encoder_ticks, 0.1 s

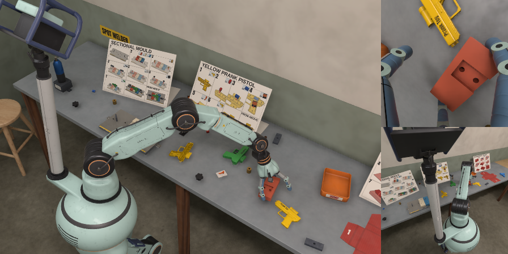R joints 45 52 69 -20 32 -126, 432 -567 57, 6 -46 -89, -12 88 -46, 127, tips 0 -62 149, 68 34 148, -68 34 148. Torso joints 254. Base. Camera -671 -900 1444, 59 43 -68, 58 -81 0
2564,2642,2834,1819,2414,614,127,0,-62,149,68,34,148,-68,34,148,254,0,0,2048

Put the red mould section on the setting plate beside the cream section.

2567,2576,2854,1855,2459,601,113,0,-62,149,53,31,152,-52,30,152,254,0,0,2048
